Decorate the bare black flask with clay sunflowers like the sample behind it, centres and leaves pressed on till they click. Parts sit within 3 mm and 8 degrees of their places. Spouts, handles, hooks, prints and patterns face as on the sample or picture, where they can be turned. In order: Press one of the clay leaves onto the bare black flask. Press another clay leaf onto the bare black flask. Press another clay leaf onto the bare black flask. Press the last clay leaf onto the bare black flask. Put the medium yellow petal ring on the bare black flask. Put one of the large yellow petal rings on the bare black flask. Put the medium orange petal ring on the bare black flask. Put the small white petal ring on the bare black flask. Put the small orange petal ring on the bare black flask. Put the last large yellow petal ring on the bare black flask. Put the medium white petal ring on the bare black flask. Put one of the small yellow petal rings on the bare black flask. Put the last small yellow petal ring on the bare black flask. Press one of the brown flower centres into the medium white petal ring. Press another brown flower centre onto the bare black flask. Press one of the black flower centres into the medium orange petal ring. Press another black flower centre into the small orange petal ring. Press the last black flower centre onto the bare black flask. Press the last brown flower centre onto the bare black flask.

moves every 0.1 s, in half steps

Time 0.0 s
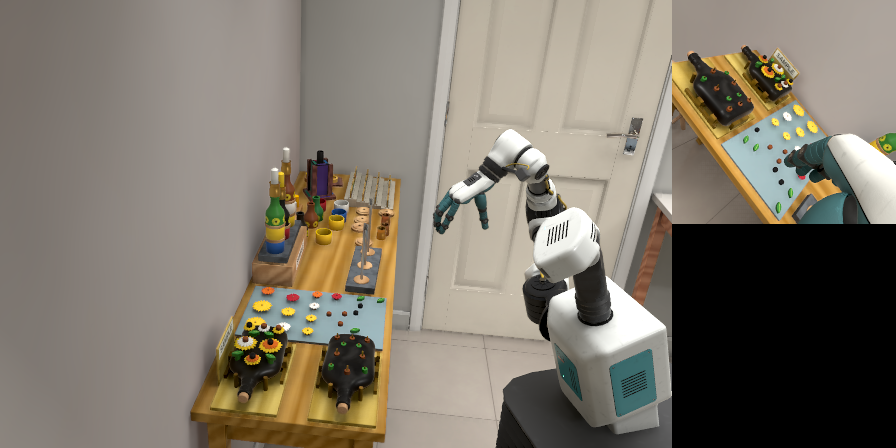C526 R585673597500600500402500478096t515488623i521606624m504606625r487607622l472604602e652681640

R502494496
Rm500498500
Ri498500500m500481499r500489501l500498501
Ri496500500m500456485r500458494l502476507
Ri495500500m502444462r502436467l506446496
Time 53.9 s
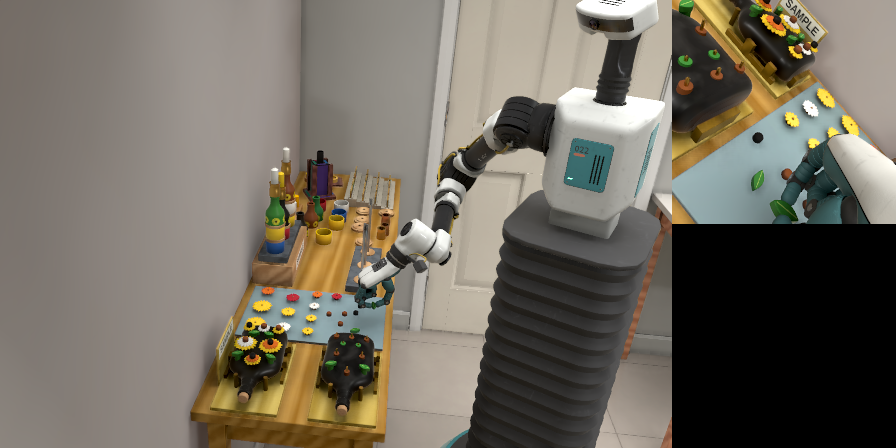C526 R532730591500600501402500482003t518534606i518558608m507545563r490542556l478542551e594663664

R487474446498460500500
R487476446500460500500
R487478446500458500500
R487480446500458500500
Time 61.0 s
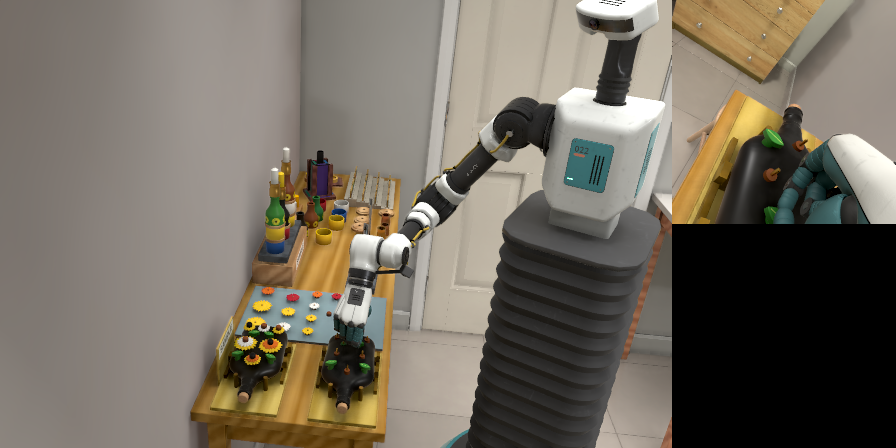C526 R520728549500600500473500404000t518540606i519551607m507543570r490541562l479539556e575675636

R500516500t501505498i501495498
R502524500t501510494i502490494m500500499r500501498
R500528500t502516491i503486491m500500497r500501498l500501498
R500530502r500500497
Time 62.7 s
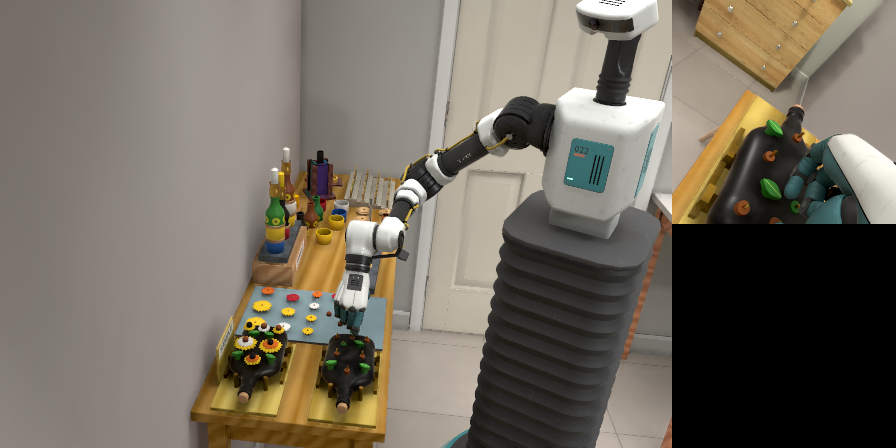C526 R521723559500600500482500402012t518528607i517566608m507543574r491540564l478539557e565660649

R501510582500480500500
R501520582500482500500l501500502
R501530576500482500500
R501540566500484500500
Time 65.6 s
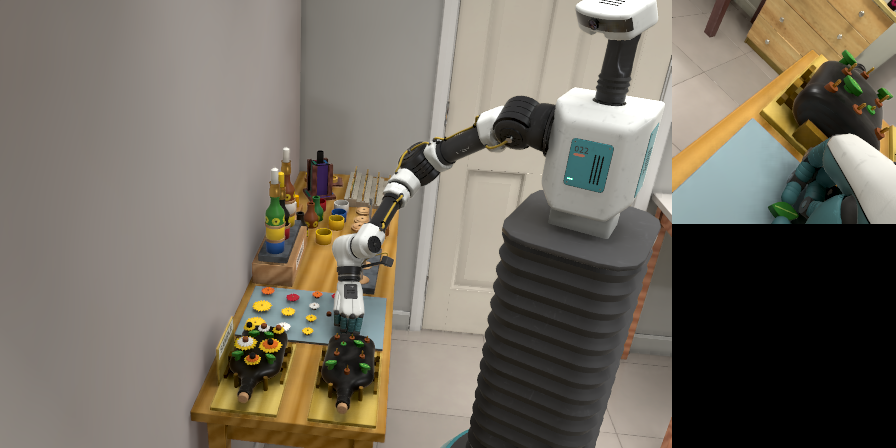C526 R521746585500600500503500400004t518533607i518559608m507543574r491540565l479539560e565654655

Rm500500497r500500497
Rt501504498i501496499m500500497l501500497
Rt500504499m500500497r500500497
R502490498i500496499m500500497r500500497l501501497
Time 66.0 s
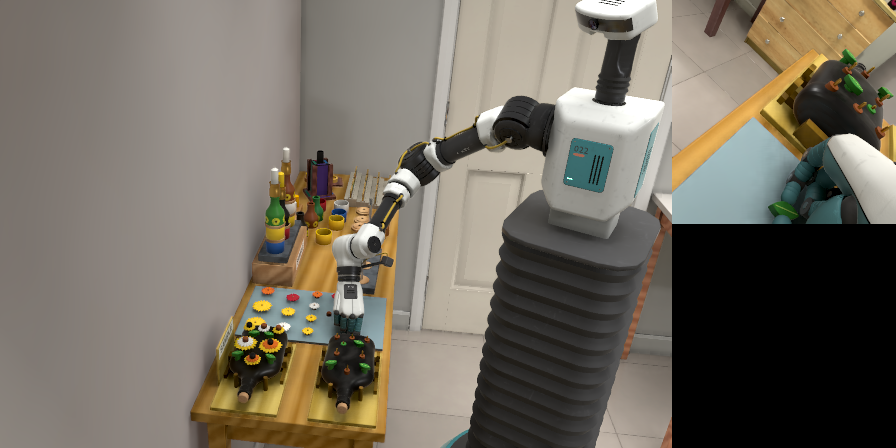C526 R520747585500600500503500400002t518534606i519558607m507543570r491540562l479539557e565654655

R502482498i500495499m500500497
R500470498m500500497r500500497l500500498
R500462496t501504498i501495498m500500497l500500498
R500452492m500500497r500501497l500500498
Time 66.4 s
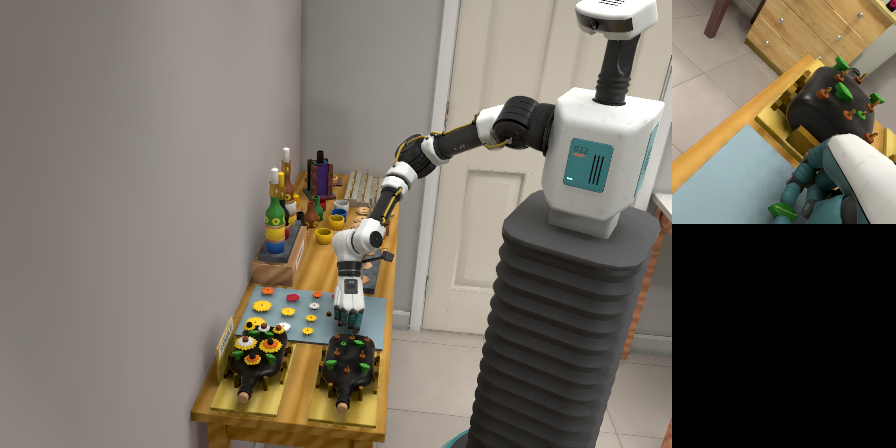C526 R520742585500600500503500400002t518534606i518558608m507543567r491540559l479540554e562648658

R498444482
R493440464500502500500t500504498m500501498l500501498
R489440446
R485446428500504500500m500501498r499501499
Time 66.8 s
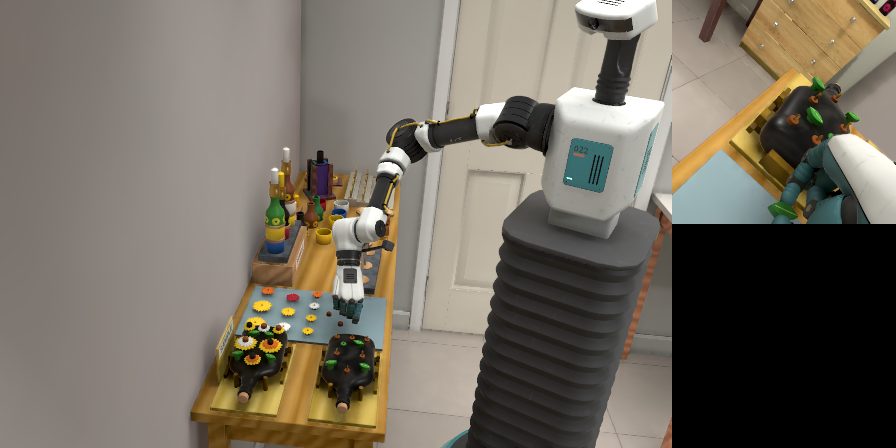C526 R519732580500600500503500400002t518534606i518558608m507544564r491541557l479540552e555639657

R482452414500504500500
R480468406500504500500r499501499l500501499
R478480406500504500500
R481492418500504500500
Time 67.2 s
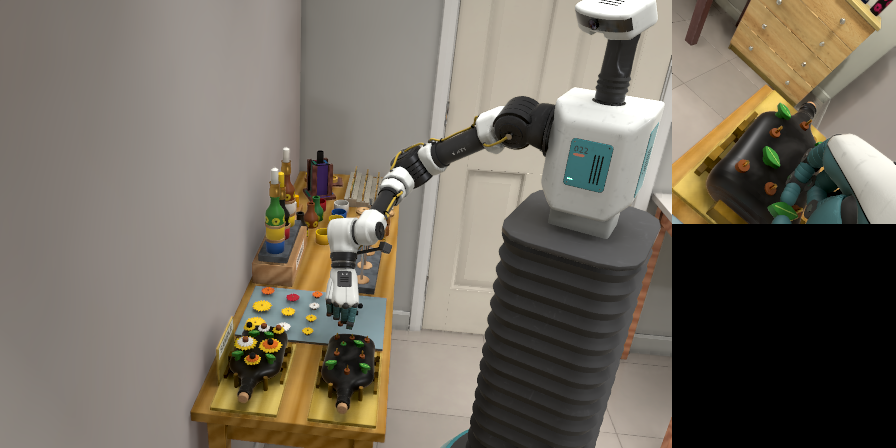C526 R515725564500600500500500400003t518534606i518558608m507545563r490542556l478541551e560657647

R485500436
R491508458
R494510474500502500500
R498512488
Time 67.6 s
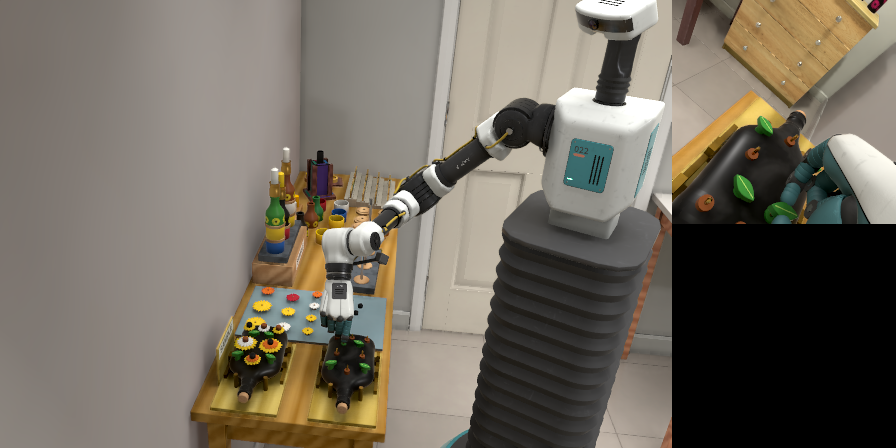C526 R512726551500600500498500400003t518534606i518558608m507545563r490542556l478542551e563668634

R500510496
hold
hold
hold
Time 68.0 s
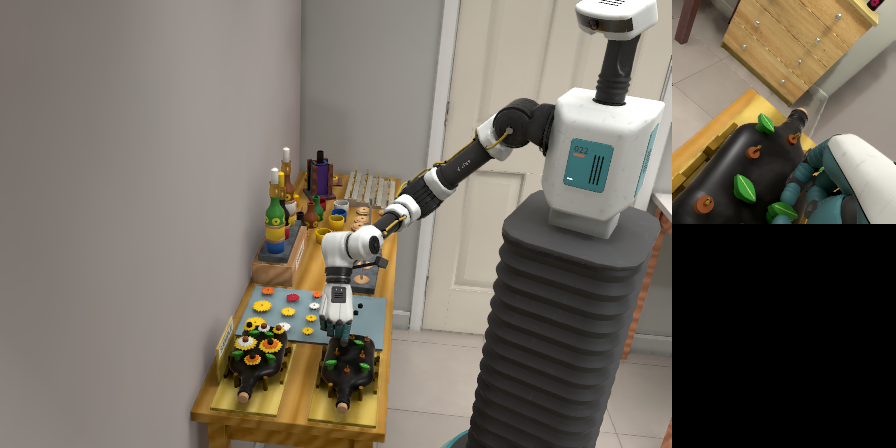C526 R512727551500600500498500400003t518534606i518558608m507545563r490542556l478542551e564669633

R502498500500502502500
R502500500
R502502500500502500500
R502504500
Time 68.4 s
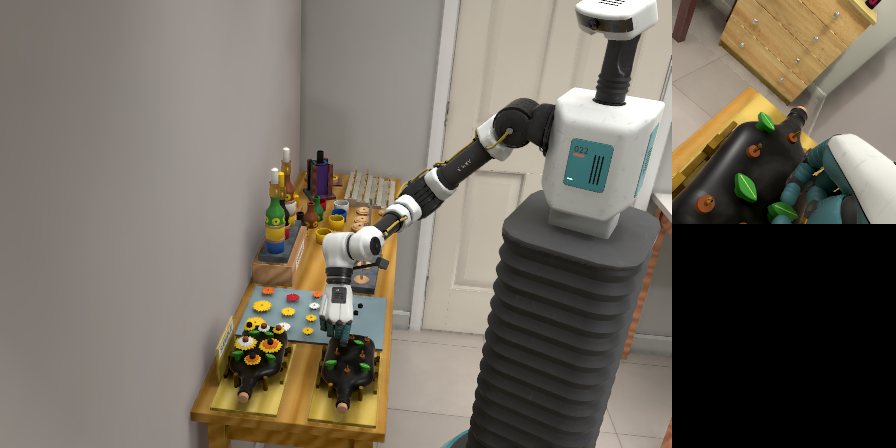C526 R512728551500600500497500400003t518534606i518558608m507545563r490542556l478542551e564670633

R502508498
R502508498
R502504498
R502500500
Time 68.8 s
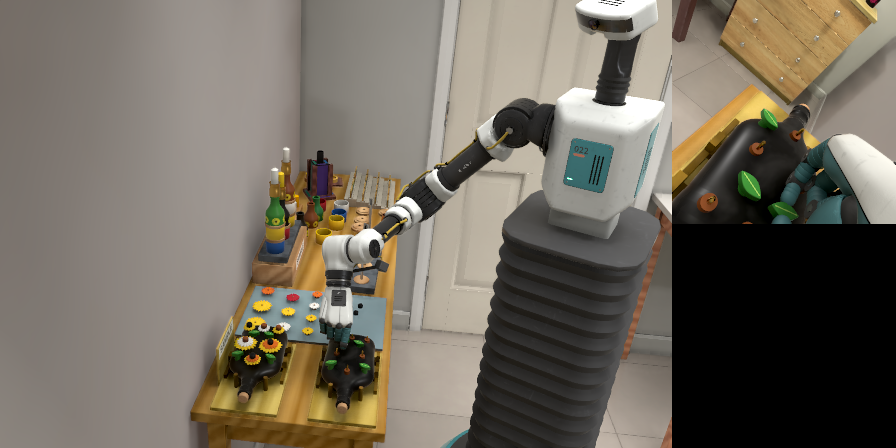C526 R512730551500600500497500400003t518534606i518558608m507545563r490542556l478542551e565671632

Rt500503499i501494497r500501500
hold
hold
Rt500502499i501497498
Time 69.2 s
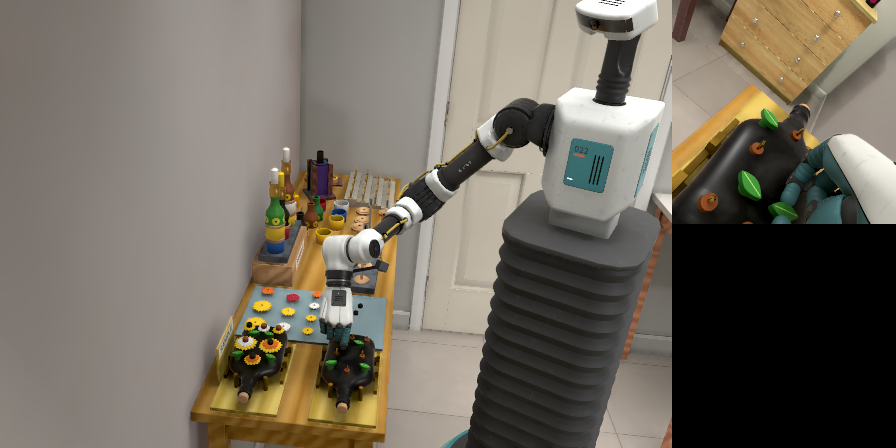C526 R512730551500600500497500400003t518534606i518558608m507545563r490543556l478542551e565671632

Rt500500499i501500500r500499500
Rt500498500i500502500
Rt500496500i499504500
hold
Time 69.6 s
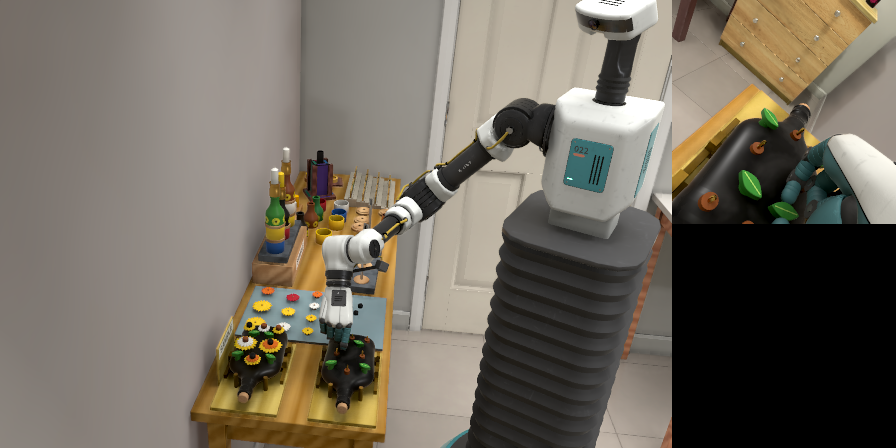C526 R512730551500600500497500400006t518532606i518560608m507545563r490542556l478542551e565671632

hold
R502492498t500501500i500502500m500499505r500500503l501498502
R502482498m500498507r500499504l501498505
R502478498m499499509r500499507
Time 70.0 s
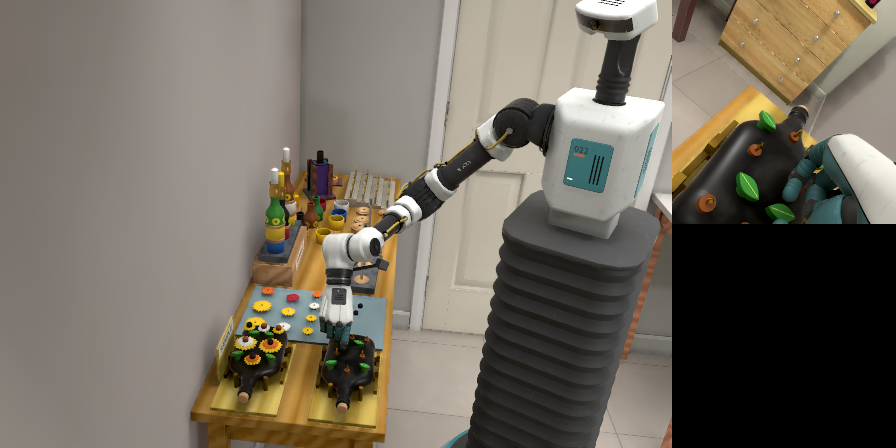C526 R512728551500600500497500400008t518531606i518563608m507543568r490541559l479540554e565670633

hold
R502494500m500501504r500499504l500500503
Rm500500502r500499503l500500503
Rm500500502r500500502
R502496498500498500500t499505500i500495500r500500502l500500502
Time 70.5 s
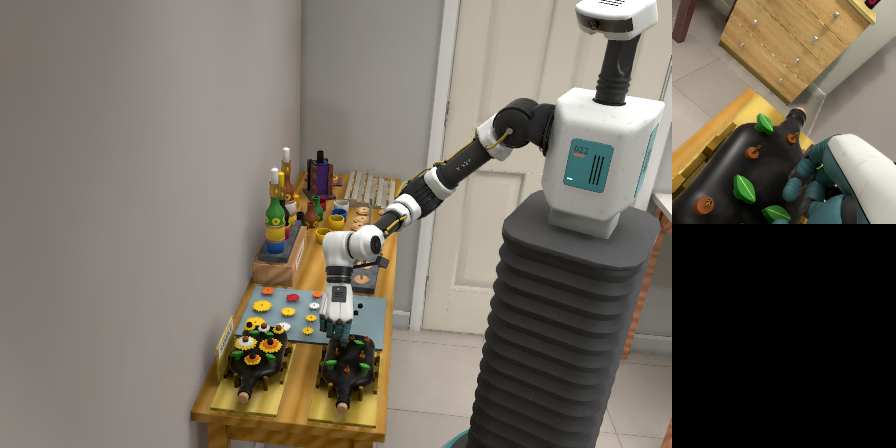C526 R512727551500600500497500400008t518531606i518563608m506543573r490540565l479540558e564669633

R502496498500486500500
R500496496500472500500t500504500i501494500
R500496496500474502500
R502496496500484500500
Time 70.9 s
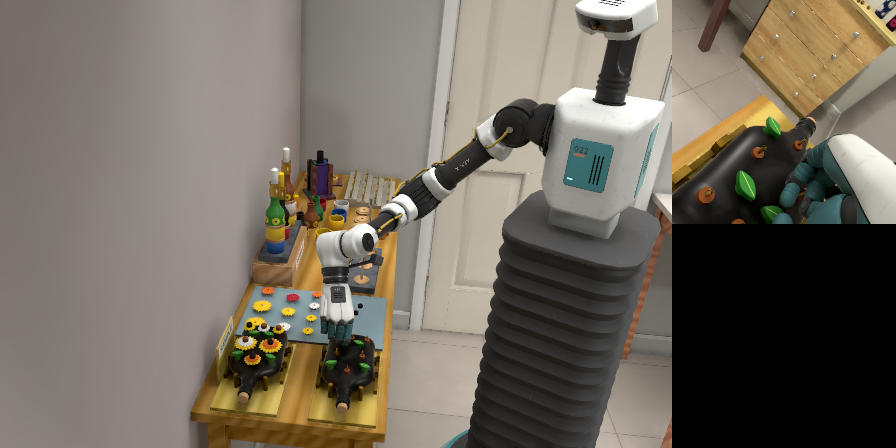C526 R512727551500600500510500401000t517536606i519558608m506543574r490540566l478539559e562669631

R504496498500492500500t500501500
Rt500500499i500497498r500500499
Rt500501500i499500500r500500499
Rt500502498i500496498m500500499
Rt500503501i500496501m500501500r500500501
